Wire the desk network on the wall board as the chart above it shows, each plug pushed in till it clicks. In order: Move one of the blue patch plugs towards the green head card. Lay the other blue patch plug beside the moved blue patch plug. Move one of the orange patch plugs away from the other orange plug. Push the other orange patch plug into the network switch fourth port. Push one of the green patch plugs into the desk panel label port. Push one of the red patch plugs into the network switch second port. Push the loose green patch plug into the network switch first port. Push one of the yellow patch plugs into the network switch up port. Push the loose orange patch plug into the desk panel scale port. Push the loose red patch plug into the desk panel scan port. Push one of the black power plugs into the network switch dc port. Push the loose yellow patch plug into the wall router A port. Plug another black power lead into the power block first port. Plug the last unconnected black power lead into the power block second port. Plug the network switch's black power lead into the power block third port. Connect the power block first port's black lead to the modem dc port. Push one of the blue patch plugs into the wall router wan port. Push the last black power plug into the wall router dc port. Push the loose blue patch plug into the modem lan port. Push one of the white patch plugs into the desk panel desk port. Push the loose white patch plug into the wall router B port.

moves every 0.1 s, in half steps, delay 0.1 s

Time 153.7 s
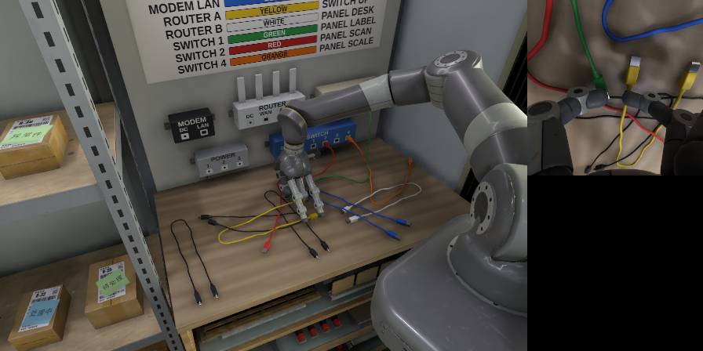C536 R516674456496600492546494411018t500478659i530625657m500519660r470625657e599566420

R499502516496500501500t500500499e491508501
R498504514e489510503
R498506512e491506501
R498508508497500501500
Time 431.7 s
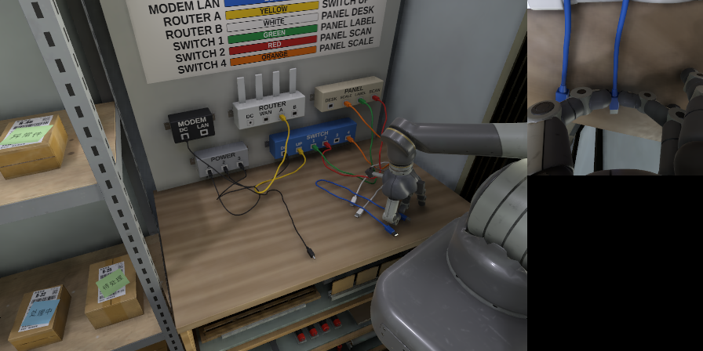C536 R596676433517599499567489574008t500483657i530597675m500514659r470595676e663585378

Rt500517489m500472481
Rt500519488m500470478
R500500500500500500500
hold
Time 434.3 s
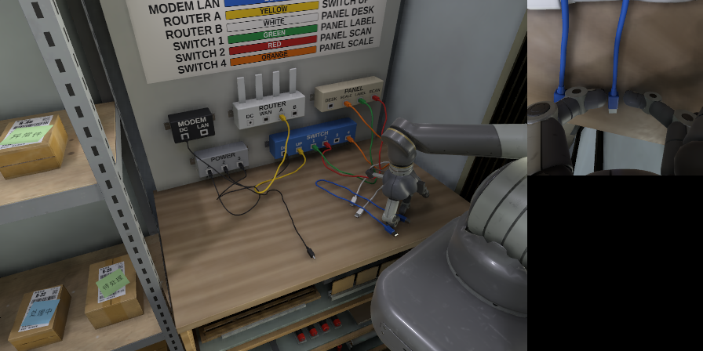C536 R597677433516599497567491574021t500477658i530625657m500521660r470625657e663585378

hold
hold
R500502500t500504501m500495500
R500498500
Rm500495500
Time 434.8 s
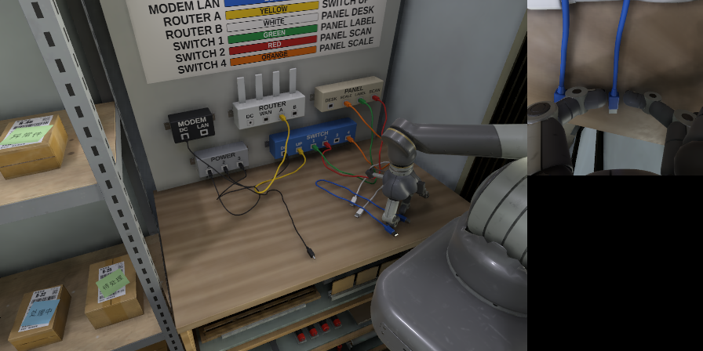C536 R596677433516599497567492574019t500478657i530625657m500520660r470624658e663586378

R500498500t500504500m500495500
R500492500t500504500m500495500
R500482500t500502498i500499501m500494497r500500499
R500466500t500510493i500494505m500482488r500497502
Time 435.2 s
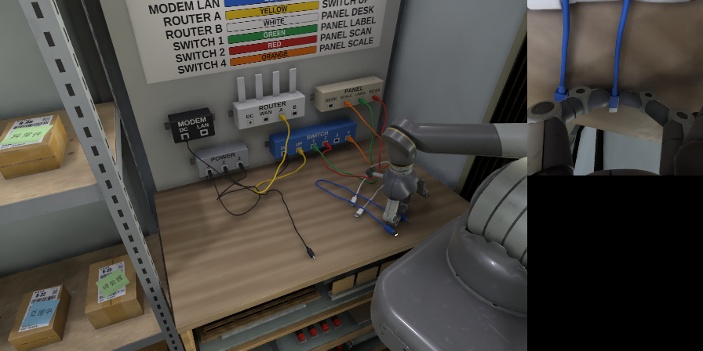C536 R597676433516599497567491574011t500481659i530625657m500515661r470624658e663585378

R500452500t500517488i500493506m500471478r500494505e502472501
R500456500t500519487i500492506m500470477r500494505e503478499
R501468498t500519488i500492506m500470479r500494504e500484500
R500482500i500492506r500495503e500492500
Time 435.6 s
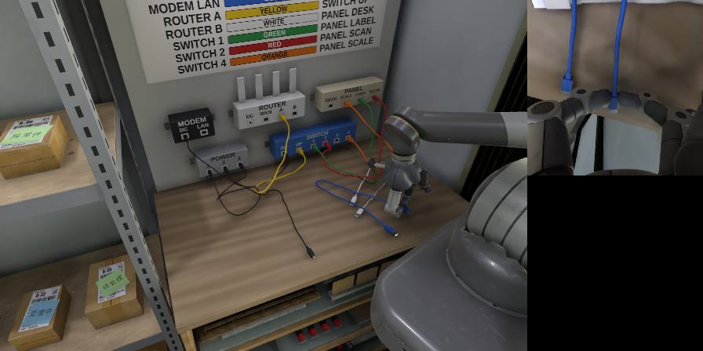C536 R597667433516599497567491574007t500483657i530618662m500513659r470615666e664580378

Rt500519488i500492505r500496503
Ri500492505r500493505
Ri500492505
Ri500508495r500507494
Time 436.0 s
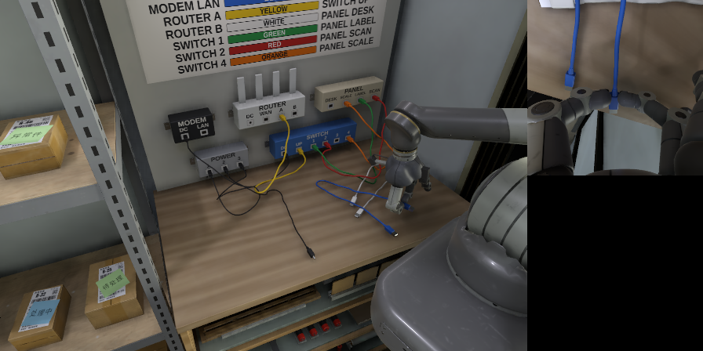C536 R597665433516599497567491574007t500483657i530608669m500513659r470609669e664579378

Ri500517488r500509494
Ri500518487r500507495
Ri500512490r500507494
Rr500509492
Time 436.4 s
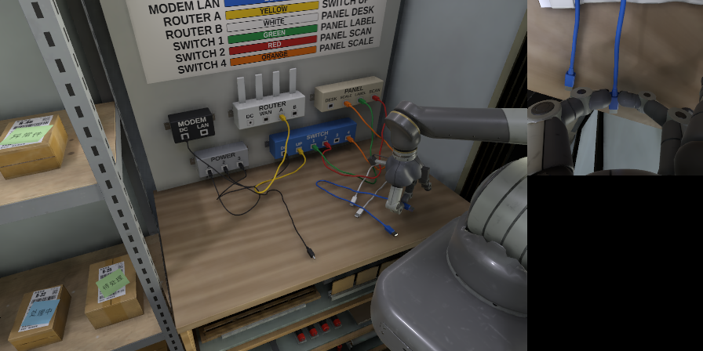C536 R597665433516599497567491574007t500483657i530621660m500513659r470613667e664579378

Rr500512490
Rr500510491
hold
hold
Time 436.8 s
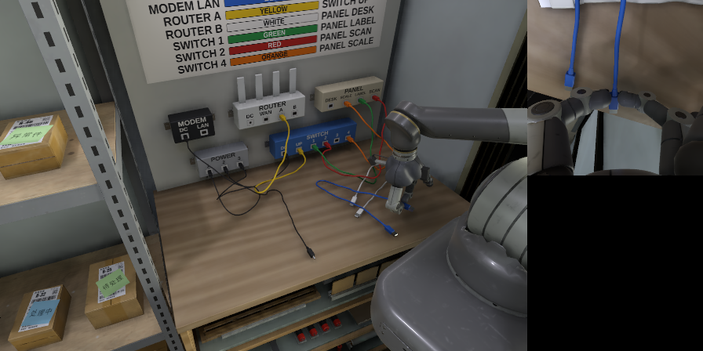C536 R597665433516599497567491574007t500483657i530626656m500513659r470624658e664579378

hold
R491488503500490500500
R479476508500476500500
R460458513500460500500
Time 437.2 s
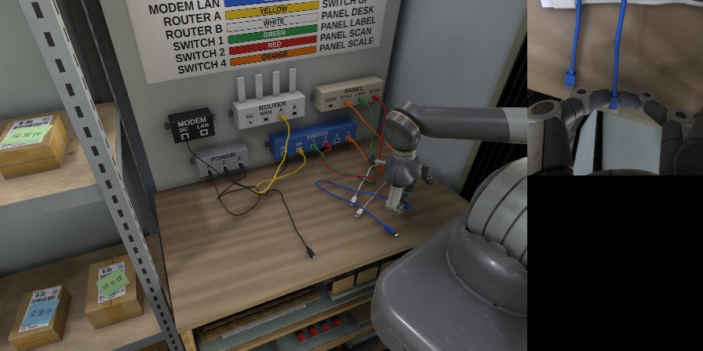C536 R596664433516599498565491576007t500483657i530626655m500513659r470626655e664578378

R448442517500448500500e475448534
R439434521500438500500e467446538
R437430522500434500500e463446537
R435428521498434499500e465444533
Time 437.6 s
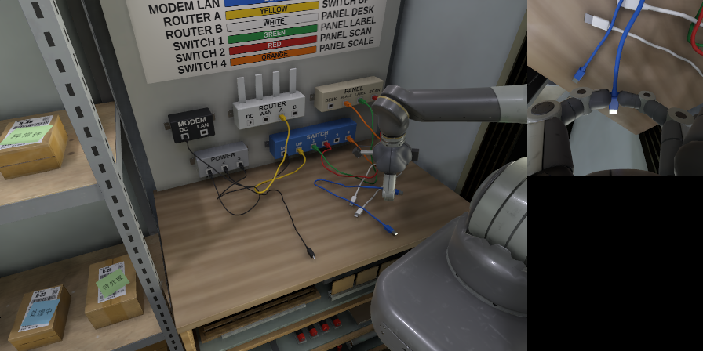C536 R585652437516599504531491595007t500483657i530626655m500513659r470626655e658567386

R434426523498436499500e461446532
R430424529498438499500e457444531
R427424532499438497500e450444533
R423428532499438497500e446448531
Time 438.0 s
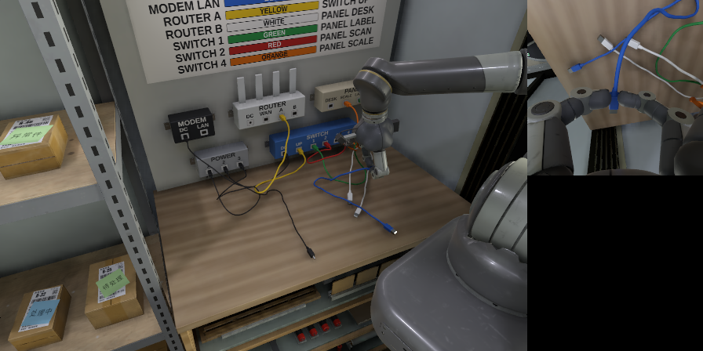C536 R570636443514599510481492598007t500483657i530626656m500513659r470626655e649554393

R421436532501436498500e442454530
R420454534501436496500e442470532
R420474536501436496500
R419488538501436496500
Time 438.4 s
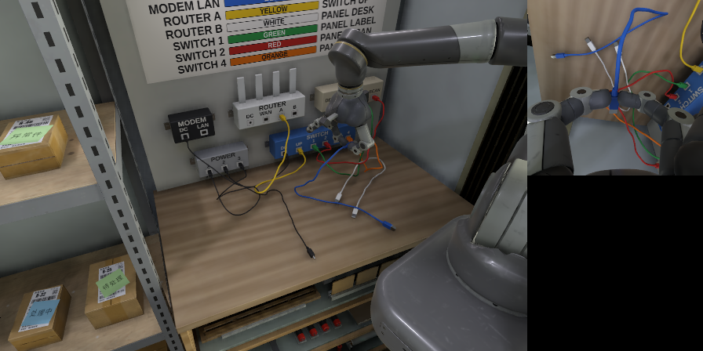C536 R552622450510598515437495577007t500483657i530626656m500513659r470626655e635544401

R418492535503434497500e444496531
R418494535505434497500e449504528
R420498536505434497500e448504526
R420500536505434497500e448510526
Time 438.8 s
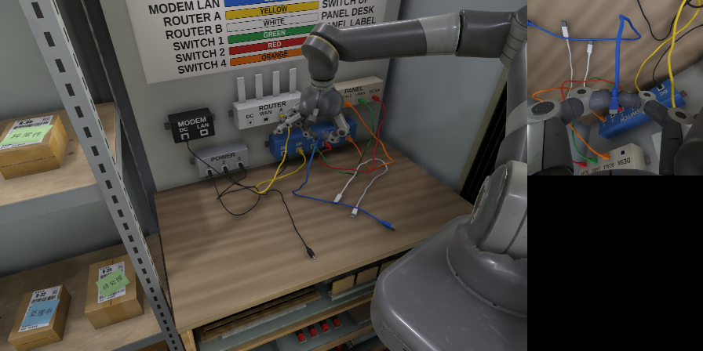C536 R534620459504598521407497536007t500483657i530626656m500513659r470626655e622542408

R418502535504434499500
R420508536504436499500
R425512539504440499500
R436514545504452501500e456528520
